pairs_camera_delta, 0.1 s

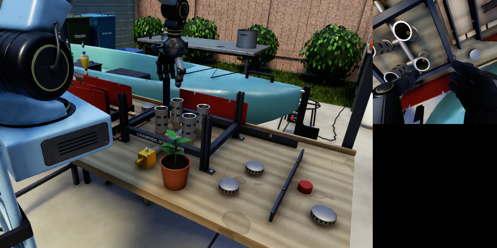R -60 -198 1149, -6 87 48, -51 -44 74, 73, tips 0 -49 176, 30 47 178, 0 47 178, -30 47 178. Base. Camera 544, 3 -91 -42

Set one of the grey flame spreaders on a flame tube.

position x=-24 y=-37 z=+23 rotation rx=-0.9 ry=-0.8 rz=-0.8 grip=+1 thumb thumb_x=+0 thumb_y=-1 thumb_z=+0 index index_x=+0 index_y=+1 index_z=+0 middle middle_x=+0 middle_y=+1 middle_z=+0 ring ring_x=+0 ring_y=+1 ring_z=+0 | base forward=+0 left=+0 turn_left=+0.0
